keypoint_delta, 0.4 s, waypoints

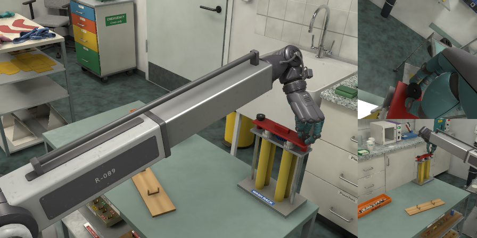R 377 546 878, 1 100 1, 48 0 -88, 19, tips 15 30 122, 24 65 123, 6 63 122, -8 28 64, -17 31 56. Base. Camera 818, 1 49 87, 100 -2 0

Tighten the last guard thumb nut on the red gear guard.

R502499501494500501505500497t500499500i500501500m501501500r500500499l500500501 B500500500
